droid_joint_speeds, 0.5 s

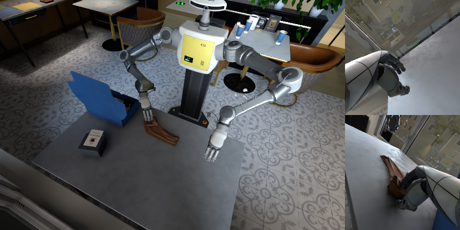R joints 21 57 -57 125 14 -37 46, 528 -147 24, 18 23 -96, 76 58 28, 42, tips 14 22 134, 25 80 135, 6 80 135, -12 81 131. L joints 80 74 -105 113 22 -43 99, 700 314 164, 21 0 -98, -98 -1 -21, 45, tips 14 -20 134, 25 -81 135, 7 -82 135, -11 -82 131. Torso joints 707. Base. Camera 1178 273 947, -61 -23 -76, -42 90 6

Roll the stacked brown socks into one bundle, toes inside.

[0.02, -0.02, -0.01, -0.03, 0.01, 0.00, -0.01, 0.75, 0.001, 0.008, 0.001, 0.000, -0.014, 0.000, 0.000, -0.013, 0.000, 0.000, -0.012, 0.000, 0.00, 0.00, 0.00, 0.00, 0.00, 0.00, 0.00, 0.56, 0.000, 0.000, 0.000, 0.000, 0.000, 0.000, 0.000, 0.000, 0.000, 0.000, 0.000, 0.000, -0.001, 0.000, 0.000, 0.000]
